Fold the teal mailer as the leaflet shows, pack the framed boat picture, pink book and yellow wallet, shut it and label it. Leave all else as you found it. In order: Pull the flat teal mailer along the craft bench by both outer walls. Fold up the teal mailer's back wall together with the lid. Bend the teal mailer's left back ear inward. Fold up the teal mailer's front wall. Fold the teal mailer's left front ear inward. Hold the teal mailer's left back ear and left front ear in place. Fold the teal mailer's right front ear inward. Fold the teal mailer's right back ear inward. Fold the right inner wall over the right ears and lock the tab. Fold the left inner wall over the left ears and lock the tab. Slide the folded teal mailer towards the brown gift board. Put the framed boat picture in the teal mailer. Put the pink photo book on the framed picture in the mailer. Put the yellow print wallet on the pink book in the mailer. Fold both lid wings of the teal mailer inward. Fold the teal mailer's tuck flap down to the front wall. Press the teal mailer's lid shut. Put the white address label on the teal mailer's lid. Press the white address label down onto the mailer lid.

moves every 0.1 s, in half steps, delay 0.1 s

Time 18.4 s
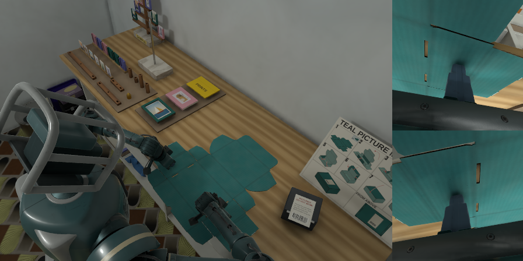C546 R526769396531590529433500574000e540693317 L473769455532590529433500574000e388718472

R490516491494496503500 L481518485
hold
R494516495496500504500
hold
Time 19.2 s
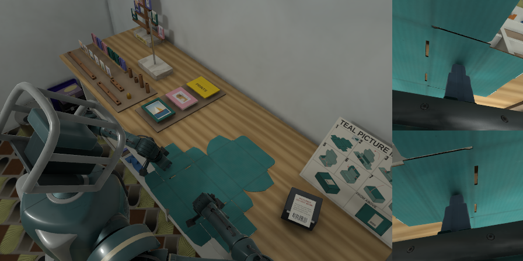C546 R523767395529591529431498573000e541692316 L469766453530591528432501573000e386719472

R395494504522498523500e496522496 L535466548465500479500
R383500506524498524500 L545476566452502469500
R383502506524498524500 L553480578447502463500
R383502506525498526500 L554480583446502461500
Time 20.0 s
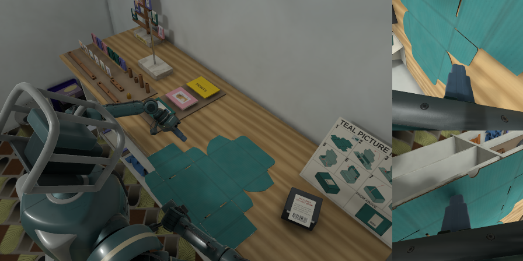C546 R483768397501583555436458565000e537707316 L489755481568567470450572548000e379715473

R503538503 L559514533449498464500
R507534504 L555522520453498468500
R509530505 L553526511458498472500
R506520503 L551520495472498483500
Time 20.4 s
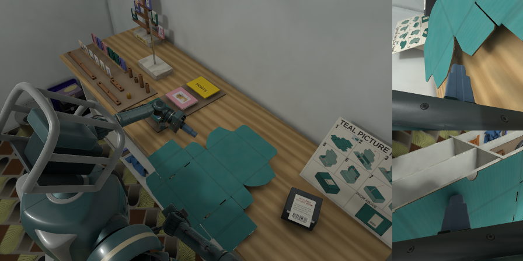C546 R483775397500583556436457564000e536711315 L501757488582533452471594516000e397725468

L552510479490498493500
R500502500 L550502472
L551504471
L550502472500500500500
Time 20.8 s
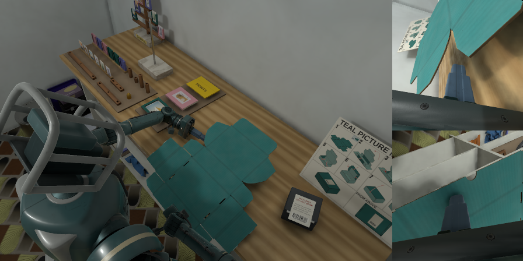C546 R484777398500583556436457564000e535712315 L512759484584524451477597507000e410727463

L547500473499500499500
L543496474496500496500
R500500500 L539494476495500493500
R497484497 L525494485497500494500
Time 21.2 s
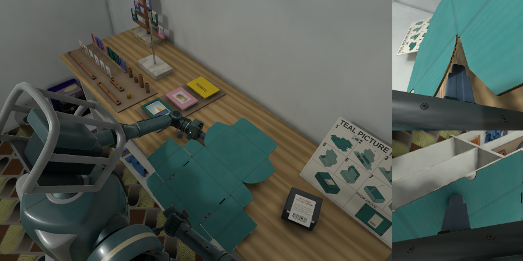C546 R484777398500583556436457564000e535712315 L522759478584521450479598506000e419726460

R494464495e507480504
R494444497 L500500500
R500434503
R510448534505502491500
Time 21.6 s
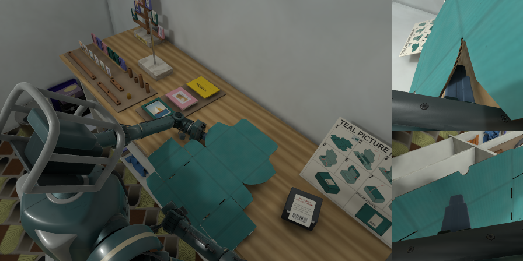C546 R483768397500583556436457564000e537708316 L524758476584519450480598505000e422726458

R523470570511506483500e498500558
R531486599517508475500e489510580
R534494610520508472500e482516584
R535496616521508471500e475522583
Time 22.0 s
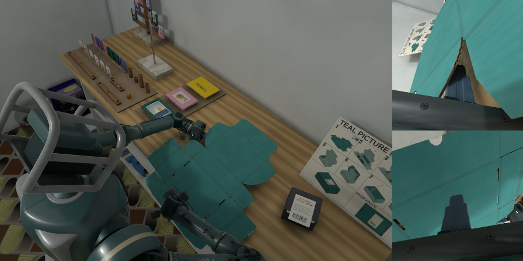C546 R488762413514577563433460563000e536707326 L524758476584519450480598505000e422726458

R534498613521508471500e469524578
R523514578516506480500e474522552 L499498499
R510536531 L497498497499502499500
R502550504 L496498496
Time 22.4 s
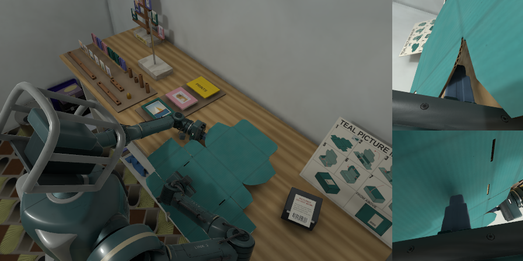C546 R494764432529565571430464562000e531711341 L524758476584519450480598505000e421726458

R500554497 L496496496497502497500
R497546494
R497538494
hold
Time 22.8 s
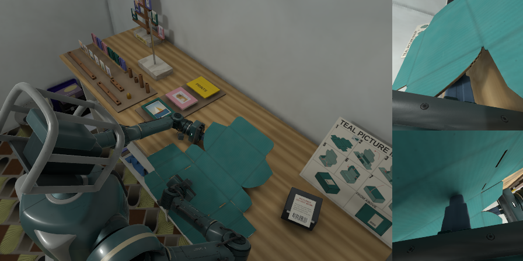C546 R494769433529562573429463560000e529716341 L522758476584517449482598503000e421727458

hold
L481476477506518484500
L457456455511538470500e482498511
L440462447510548477500
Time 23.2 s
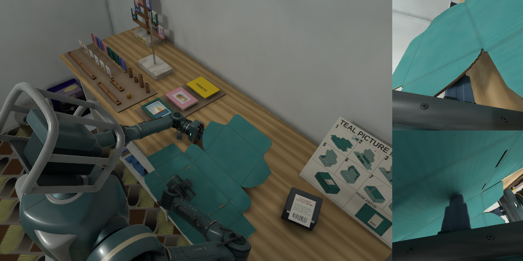C546 R494769433529562573429463560000e529716341 L520754472581512442490599507000e420727458

L437476450504548496500
L444490457498544523500
L453498462495538544500
L462504468497532557500
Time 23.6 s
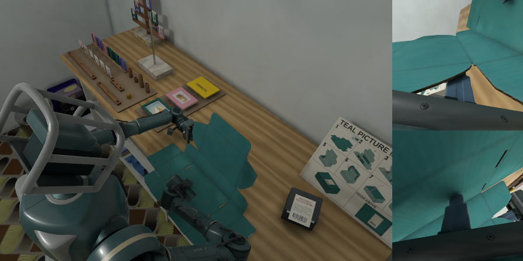C546 R494769433529562573429463560000e529716341 L508749462557515419490599511000e419724461

L465514470501524561500
L463528469514510553500
L458542466523498543500
L456546468528490529500
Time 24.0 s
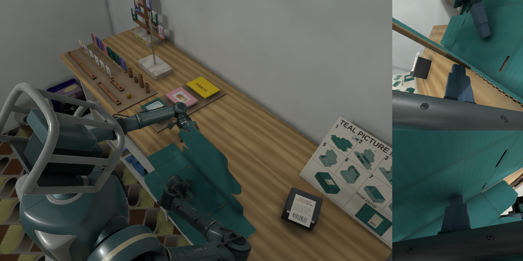C546 R494769433529562573429463560000e529716341 L500752456536538415454587519000e418720465

L464536475527488514500e419506520
L478520485519492506500
L494508500508498500500
L524494527507502487500
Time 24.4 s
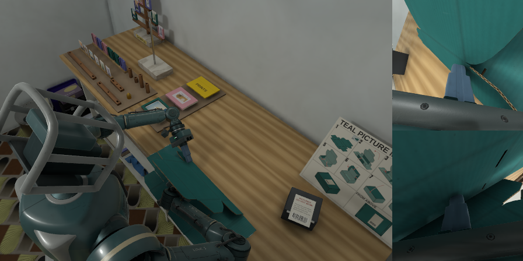C546 R494769433529562573429463560000e529716341 L493758451536555425443577529000e403722469

L548488555509502476500
L554498569514498467500
L543518572517494464500
L517532576518492465500
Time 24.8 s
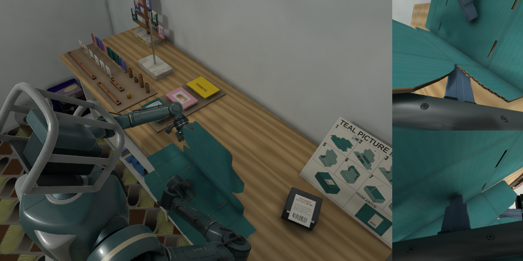C546 R494769433529562573429463560000e529716341 L501757461546553429458584536000e408721468

L496538572516490471500
L489528547511492483500
hold
L503502503
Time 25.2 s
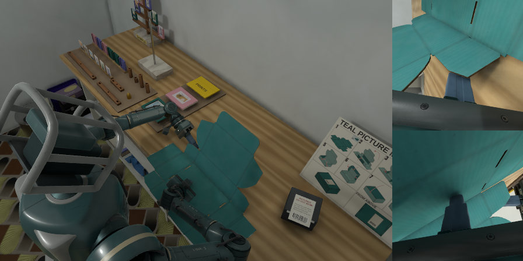C546 R494769433530562573429463560000e529716341 L501763473559550437471586542000e408723467

hold
R501526493492500503540
R501506493490498502540e507488501 L500504503
R505486491490492499540 L500506506
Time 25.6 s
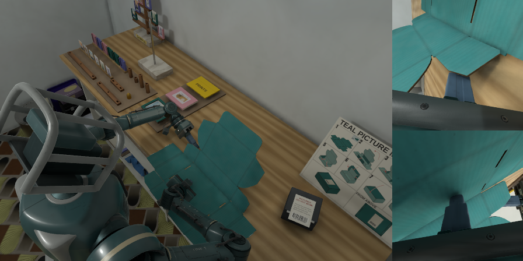C546 R494768433529562573429463560002e529716341 L501763473559551437471586542000e407723467

R514482488484470494540e531442485 L497506506
R523484483480448487540e541412473 L497504506500500497500
R526490478475432483535e539392476 L496506504
R526498475474426481500e529380486 L496508504
